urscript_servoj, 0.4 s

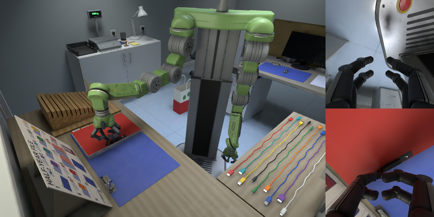R joints 26 31 48 28 127 138 -13, 582 -448 919, -1 0 -100, -41 91 0, 0, tips 0 -1 147, 18 11 108, -18 11 108, -18 -11 108. L joints 2 -15 -9 54 156 58 -115, 43 225 405, -33 11 -94, -26 -97 -2, 29, tips 18 23 146, 18 -22 147, -18 -22 147, -18 22 147. Torso joints 667. Base. Camera 1223 -14 1576, -81 -20 -55, -25 97 1
servoj([0.4607, 0.5428, 0.8409, 0.4953, 2.2226, 2.4077, -0.2307]) # right
rq_move(255) # right
set_thumb([0.000, -0.001, 0.147]) # right
set_index([0.018, 0.011, 0.108]) # right
set_middle([-0.018, 0.011, 0.108]) # right
set_ring([-0.018, -0.011, 0.108]) # right
servoj([0.0293, -0.2566, -0.1550, 0.9389, 2.7172, 1.0186, -2.0101]) # left
rq_move(196) # left
set_thumb([0.018, 0.023, 0.146]) # left
set_index([0.018, -0.022, 0.147]) # left
set_middle([-0.018, -0.022, 0.147]) # left
set_ring([-0.018, 0.022, 0.147]) # left
set_torso([0.667])
set_base([0.000, 0.000, 0.0000])

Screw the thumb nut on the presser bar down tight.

servoj([0.4624, 0.5381, 0.9539, 0.3265, 2.3034, 2.2996, -1.0916]) # right
rq_move(254) # right
set_thumb([0.000, 0.000, 0.147]) # right
servoj([0.0310, -0.2557, -0.1555, 0.9373, 2.7170, 1.0171, -2.0106]) # left
set_thumb([0.018, 0.023, 0.147]) # left
set_index([0.018, -0.023, 0.147]) # left
set_middle([-0.018, -0.023, 0.147]) # left
set_ring([-0.018, 0.023, 0.147]) # left
